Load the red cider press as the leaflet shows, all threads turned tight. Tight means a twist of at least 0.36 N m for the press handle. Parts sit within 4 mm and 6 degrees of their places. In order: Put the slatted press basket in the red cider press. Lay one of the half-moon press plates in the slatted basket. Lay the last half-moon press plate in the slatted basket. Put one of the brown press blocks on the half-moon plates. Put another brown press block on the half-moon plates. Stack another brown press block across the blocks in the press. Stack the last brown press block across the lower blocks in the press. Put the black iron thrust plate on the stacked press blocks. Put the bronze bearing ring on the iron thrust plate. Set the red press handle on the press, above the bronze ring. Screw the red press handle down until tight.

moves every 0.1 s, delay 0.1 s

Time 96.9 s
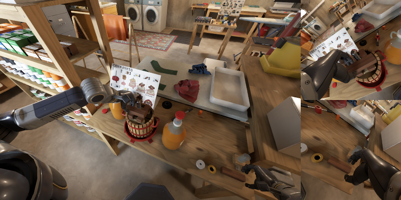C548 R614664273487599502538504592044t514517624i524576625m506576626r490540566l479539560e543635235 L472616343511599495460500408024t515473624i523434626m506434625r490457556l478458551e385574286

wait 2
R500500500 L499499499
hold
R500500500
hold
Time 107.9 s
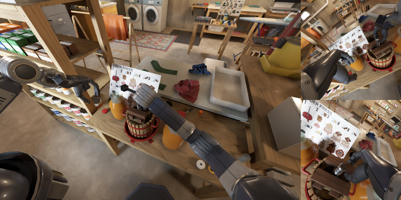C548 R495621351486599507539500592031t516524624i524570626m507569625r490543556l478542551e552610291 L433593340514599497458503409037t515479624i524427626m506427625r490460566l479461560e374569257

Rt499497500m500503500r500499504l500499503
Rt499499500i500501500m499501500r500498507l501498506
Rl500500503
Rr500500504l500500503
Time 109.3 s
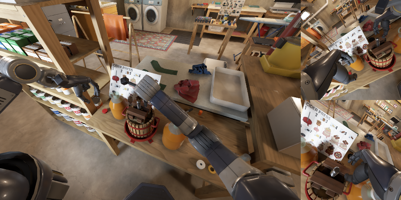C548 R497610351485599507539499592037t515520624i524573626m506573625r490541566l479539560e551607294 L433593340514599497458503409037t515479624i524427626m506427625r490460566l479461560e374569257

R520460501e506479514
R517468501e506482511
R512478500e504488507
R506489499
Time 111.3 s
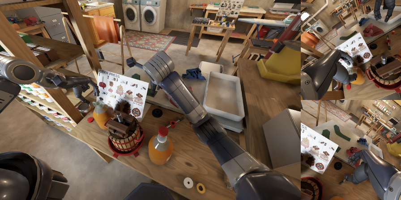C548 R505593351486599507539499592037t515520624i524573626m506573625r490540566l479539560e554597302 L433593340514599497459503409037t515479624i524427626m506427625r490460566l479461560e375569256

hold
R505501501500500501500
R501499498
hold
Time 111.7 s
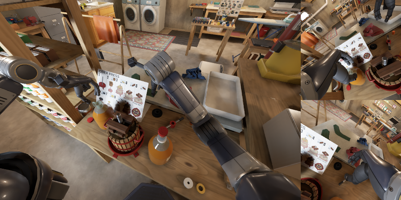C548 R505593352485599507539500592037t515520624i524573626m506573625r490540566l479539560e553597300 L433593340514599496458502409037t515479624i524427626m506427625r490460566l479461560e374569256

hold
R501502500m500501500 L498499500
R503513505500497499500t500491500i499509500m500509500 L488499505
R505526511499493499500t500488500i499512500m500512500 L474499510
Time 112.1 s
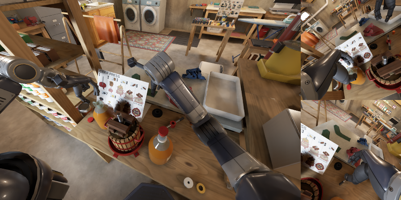C548 R505596353486599507537499593041t515519624i524575626m506575626r490540566l479539560e555599300 L430593341514599497458503409037t515479624i524427626m506427625r490460566l479461560e374569256

R506540517499490498500 L458500516e500502499
R506549520499488497500 L448499519
R506553522499487497500 L445499520
R506555522500486497500 L448499519e501497511
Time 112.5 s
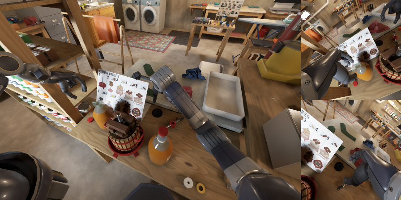C548 R507613360489599502523500597061t515509624i523585626m506584625r490540566l479539560e559605295 L412593348514599497458503409037t515479624i524427626m506427625r490460566l479461560e374570256

R506555523500486497500 L459500514
R507555523500486496500e509508490 L473499509
R507554522501486496500e506505493 L488498504
R507554522501486497500e502504496 L497498500
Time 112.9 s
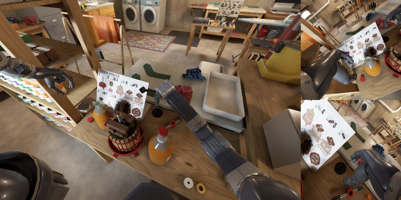C548 R510637370494600499502501600061t515509624i523585626m506585625r490541566l479539560e563611289 L396593354514599496458503409037t515479624i524427626m506427625r490460566l479461560e375569260

R506553522501487497500e498501500 L501499499
R506550520501488497500e495498503
R504538516502490498500e494496504
R503525511502493499500
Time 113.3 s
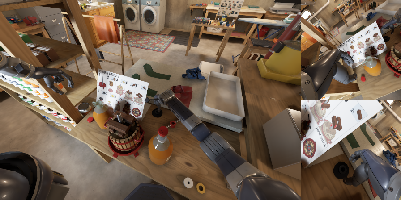C548 R512660380499600499483501598061t515509624i523585626m506585625r490541566l479539560e563612289 L395593355514599497458503409037t515479624i524427626m506427625r490460566l479461560e375569261

R502511505
R501503500
hold
R501499499500500500500
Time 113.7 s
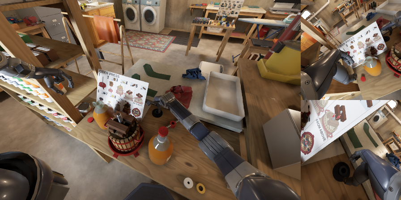C548 R513665382500600500478500598061t515509624i523585626m506585625r490541566l479539560e561611290 L395593355514599497458503409037t515479624i524427626m506427625r490460566l479461560e375569261

hold
hold
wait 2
L502499498
hold
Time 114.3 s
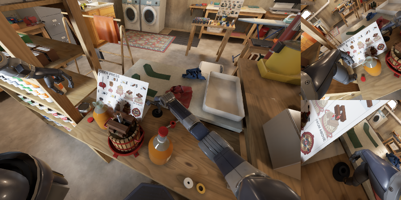C548 R513665382500600500478500598061t515509624i523585626m506585625r490541566l479539560e561611290 L395593355514599497458503409037t515479624i524427626m506427625r490460566l479461560e375569261

L502498499
hold
hold
hold
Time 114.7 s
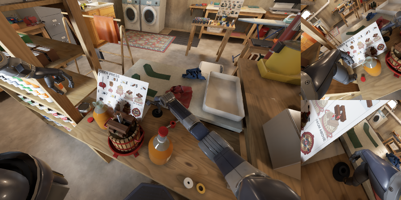C548 R513665382500600500478500598061t515509624i523585626m506585625r490541566l479539560e561611290 L396593355514599497458503409037t515479624i524427626m506427625r490460566l479461560e375569261

R501508498t500504500i500499500m500499500
R500517498t500509500i500497500m500496500r500500499l500500499
R500520499t500503500i500499500m500499500r500500501l500501500
R501518499t500508499i500496499m500496499r500500499l500500499
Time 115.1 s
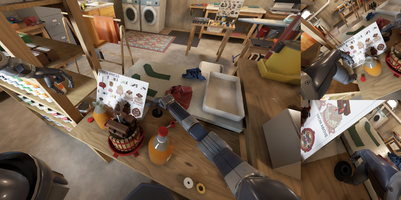C548 R513671382500600500478500598053t515515624i523583626m506582625r490540565l479539559e560612289 L396593355514599497458503409037t515479624i524427626m506427625r490460566l479461560e375569261

R501517499t500501500i500499500m500499500r500500501l500500501
R501514499t500507500i500497500m500496500r500500499l500500499
R501507499t500496500i500499500m500499500r500500501l500500501
Rt500496500
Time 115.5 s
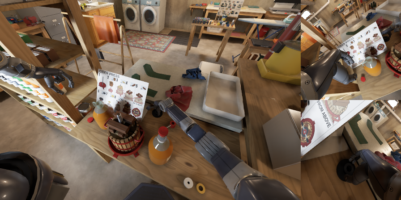C548 R513677382500600500478500598046t515518624i523580625m506579625r490540565l479539559e558612289 L396593355514599497458503409037t515479624i524427626m506427625r490460566l479461560e375569261

R501499498m500501500
Rt500504500i501496500m500496500
Rt500512500i501488500m500488500
hold
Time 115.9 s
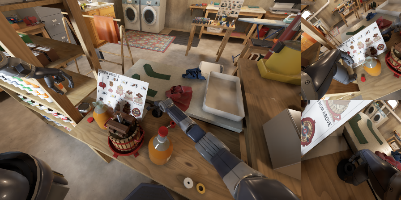C548 R513677382500600500478500598042t515519624i524575625m506575625r490540566l479539560e558612289 L396593355514599497458503409037t515479624i524427626m506427625r490460566l479461560e375569261

Rt500504500i499499500m500499500r500500499l500500499
R501500499t501512497i499497499m500497498r500500497l500500498
Rt502524493i498492498m500491496l501500497
Rt503529491i498487497m500487496r500500497
Rt502526492m500487496r500500497l501501497
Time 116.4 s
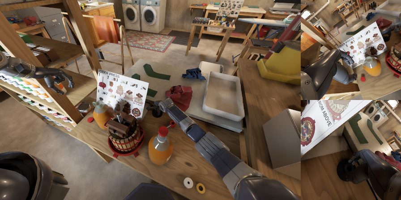C548 R513677382500600500478500598035t515523624i524573625m506573625r490540564l479539558e558612289 L396593355514599497458503409037t515479624i524427626m506427625r490460566l479461560e375569261

R500500499t502529491i498483496m500484495r500500497
Rr500500497l500500498
Rr500500497l500500498
hold
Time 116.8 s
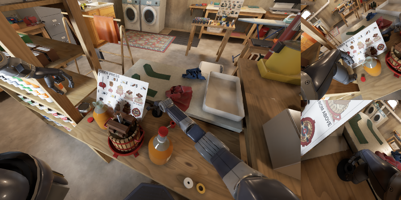C548 R513677382500600500478500598033t515524624i524572625m506572625r490540560l479540555e558612289 L396593355514599497458503409037t515479624i524427626m506427625r490460566l479461560e375569261

Rt503530490i498485496r500501497l500501498
R501497498
R501486498
R500471498t502529490r499501499l500501498
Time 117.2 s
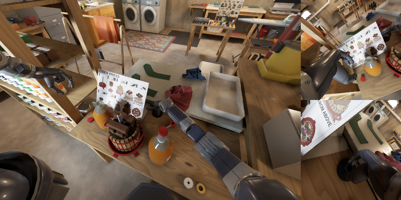C548 R513675382500600500478500598026t515528623i523569625m506570625r490541557l479541553e559612289 L396593355514599497458503409037t515479624i524427626m506427625r490460566l479461560e375569261

R496460491t503524491i499488497m500488496 L501499498
R492453482t502517494i500498500m499484495
R488454473t498479507i502509503m500507504r500499507l501498506e511503496
R486454470t498479508i501509504
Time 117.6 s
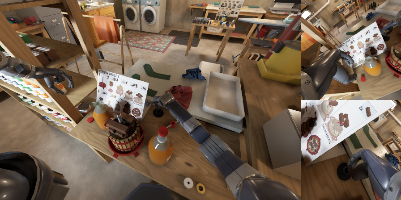C548 R509656375500600501478499598000t517545618i523560623m506559622r490541558l478541552e563614287 L396593354514599497458503409037t515479624i524427626m506427625r490460566l479461560e375569261

R491471479t498481506i501507503
hold
R500500498r500500502l500500502
Rr500500502
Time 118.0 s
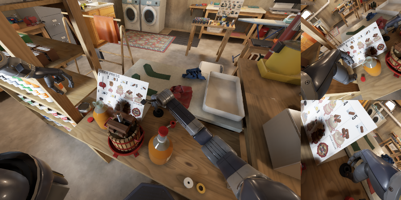C548 R507649370500600500478500598025t515527624i524567626m506567625r490541564l479539558e564614287 L396593355514599497458503409037t515479624i524427626m506427625r490460566l479461560e375569261

Rl500500502
Rt500499500i500501500m500501500r500500501
R504505504t500491500i500509500m500510500
R509515511t500482500i500518500m500518500
R514524518t500484500
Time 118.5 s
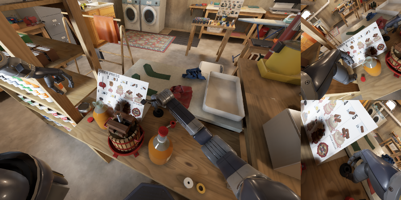C548 R508651372500600500478500598035t515522624i524572626m506572625r490541566l479539559e564614287 L396593355514599497458503409037t515479624i524427626m506427625r490460566l479461560e375569261

R517530523
R516527521
R512519515
R507510508
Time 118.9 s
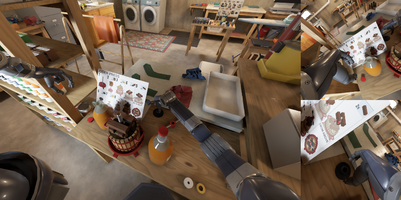C548 R513662380500600499478501598061t515509624i524585626m506585625r490541566l479539559e563612288 L396593355514599497458503409037t515479624i524427626m506427625r490460566l479461560e375569261

hold
hold
hold
R501509499t500502500i500499500m500498500
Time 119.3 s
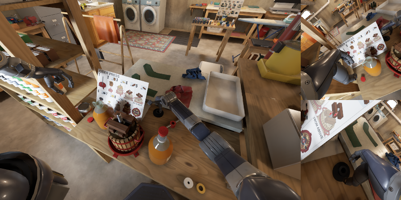C548 R515664382500600500478500598062t515508624i524585626m506585625r490541566l479539559e562611289 L396593355514599497458503409037t515479624i524427626m506427625r490460566l479461560e375569261

R501518499t500504500m500499500
R500521498t501511500i500496500m500495500r500500499l500500499
R500520499t500503500i500496500m500496500r500499500l501500500
R501518499t500505500i500498500
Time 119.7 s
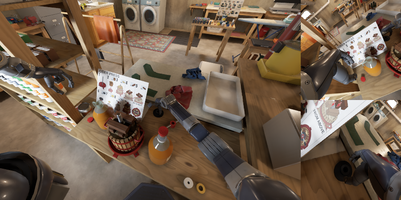C548 R515672382500600500478500598053t515515624i524583626m506582625r490541565l478539559e560612289 L396593355514599497458503409037t515479624i524427626m506427625r490460566l479461560e375569261

R501515498t500498500i500498500r500500501l500500501
R500508498t500498500
hold
hold
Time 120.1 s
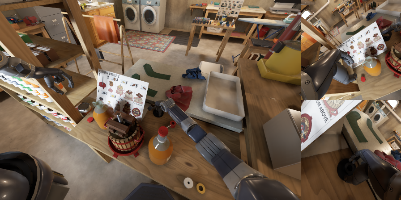C548 R515677382500600500478500598052t515514624i524580626m506580625r490540566l478539560e559613289 L396593355514599497458503409037t515479624i524427626m506427625r490460566l479461560e375569261

Rt500504500i500495500m500496500
Rt500512500i500488500m500488500
Ri500488500m500488500
Rt500503499i500498499m500498499
Rt501509498i499497498m500497498r500500498l501500498
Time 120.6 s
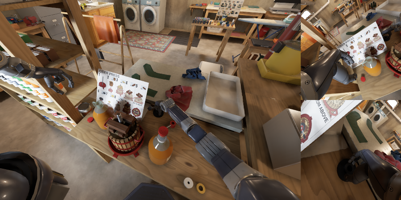C548 R515677382500600500478500598036t515521625i524571626m506572626r490540566l478539560e559612289 L396593355514599497458503409037t515479624i524427626m506427625r490460566l479461560e375569261

Rt502519495i499493498m500494497r500500497l501500497
R501499499t502523494i499490498m500490497
Ri499490498r500500497l501500497
Rt501522494i498487497m500488496r500500497
Rl500500498
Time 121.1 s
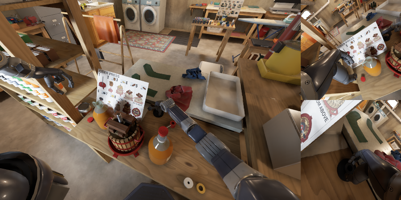C548 R515677382500600500478500598034t516523624i524571625m506573625r490540562l479539556e559613289 L396593355514599497458503409037t515479624i524427626m506427625r490460566l479461560e375569261

Rr500500497l500500498
hold
R501495499t502523494m500488497r500501497l500501498
R501491499
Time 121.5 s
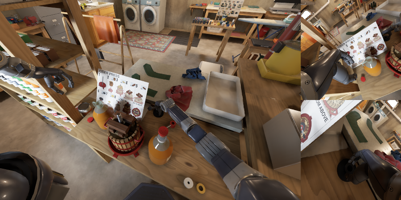C548 R515677382500600500478500598034t515522624i524571625m506572625r490540559l479539554e559612289 L396593355514599497458503409037t515479624i524427626m506427625r490460566l479461560e375569261

R500482499
R499473497i499489497r500501498l500501498
R496462490e511499499
R491455481e512501497
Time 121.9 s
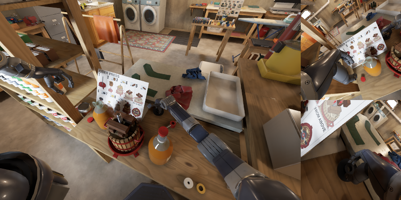C548 R514669381500600500478500598034t515522624i524571625m506572625r490541557l478541552e560613288 L396593354514599497458503409037t515479624i524427626m506427625r490460566l479461560e375569260

R487451473r499501499l500501499e509503495
R484450468e505503496
R483450466e502500499
R482450466e499497503
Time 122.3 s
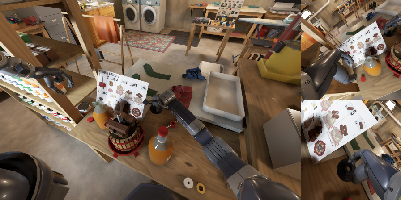C548 R507646368500600501479499598034t515522624i524571625m507572625r490542556l478542551e565614285 L396593354514599497458503409037t515479624i524427626m506427625r490460566l479461560e375569261

R483449466e497494507
R483449466e494491510
R483450466e491488513
R482450466e489485517
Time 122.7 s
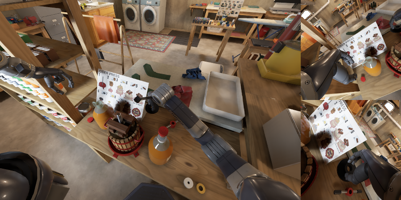C548 R501628355500600501478499598034t515522624i524571625m507572625r490542556l478542551e564613287 L396593355514599497458503409037t515479624i524427626m506427625r490460566l479461560e375569261

R482450465e485482519
R482449465e482478520
R482449466e478475520
R482450466e474472520
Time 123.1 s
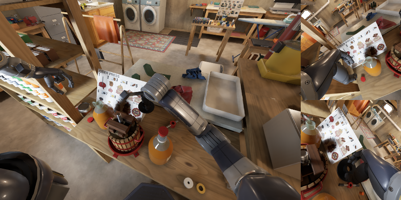C548 R492604339500600501478499598034t515522624i524571625m507572625r490542556l478542551e556603297 L396593355514599497458503409037t515479624i524427626m506427625r490460566l479461560e375569261

R476453467e469468519
R468458471e477451524
R456471480e481442523
R449487489e477452514
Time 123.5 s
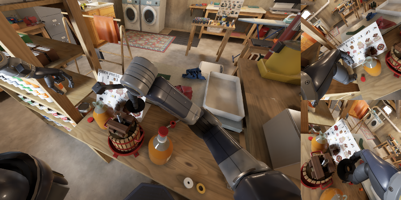C548 R481588329500600501478499598034t515522624i524570625m507572625r490542556l478542551e547590304 L396593355514599497458503409037t515479624i524427626m506427625r490460566l479461560e375569261

R454507494e474480502
R467522497e481502496
R483527498e493512495
R496524499e501514496
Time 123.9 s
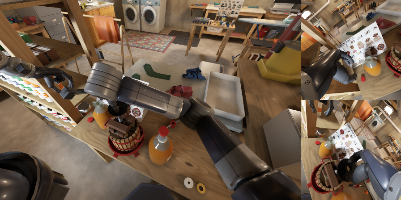C548 R463595327500600500478500598034t515522624i524571625m507572625r490542556l478542551e538580306 L396593355514599497458503409037t515479624i524427626m506427625r490460566l479461560e376569261

R502513499e503509498
R502503499
hold
hold
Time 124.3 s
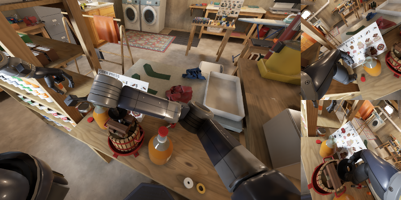C548 R462599327500600500478500598034t515522624i524571625m507572625r490542556l478542551e538583305 L396593355514599497458503409037t515479624i524427626m506427625r490460566l479461560e375569261

R500503498
R500508499
R501510499
R501509499
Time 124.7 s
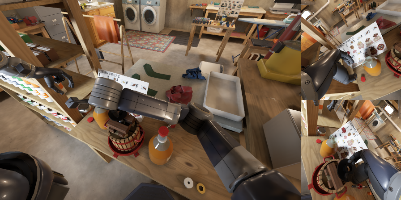C548 R462602327500600500478500598034t515522624i524571625m507572625r490542556l478542551e539585305 L396593355514599497458503409037t515479624i524427626m506427625r490460566l479461560e375569261

R501513499
R501518498
R501520498
R501519498
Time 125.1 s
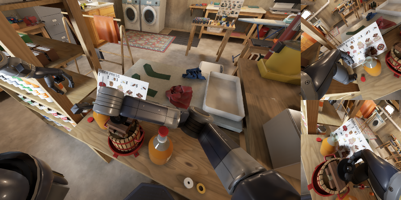C548 R462610327500600500478500598034t515522624i524571625m507572625r490542556l478542551e541590303 L396593355514599497458503409037t515479624i524427626m506427625r490460566l479461560e375569261

R501515499t503523494i498489498m499488496r500501500e504506498
R501509499e502503499
R501503499e501501500
R501501498t502518496i499491498m500491497
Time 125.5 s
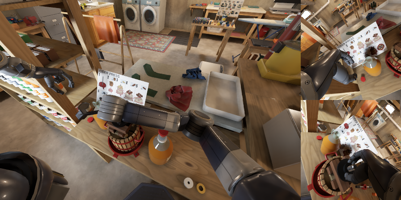C548 R462615327500600500478500598034t516523624i524571625m506572625r490543556l478542551e542592302 L396593355514599497458503409037t515479624i524427626m506427625r490460566l479461560e375569261

Rt500506499i500497499m500497499
R501498499t499499500i500501500m500501500
Rt499498500i500502500m500502500
Rt500497500i500503500m500503500
Rt500497500i500504500m500504500
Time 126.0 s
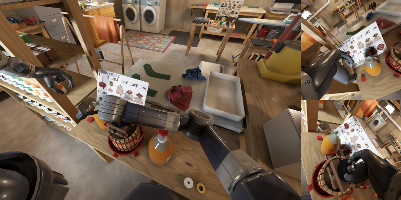C548 R462615327500600500478500598038t516520624i524573625m506574625r490543556l478542551e542592303 L396593355514599497458503409037t515479624i524427626m506427625r490460566l479461560e375569261

Rt500494500i500506500m500506500r500498503l500498504
Rm501504500r500499503l500499503
Rt500497500r500498506l501498506
R501494498l501500503
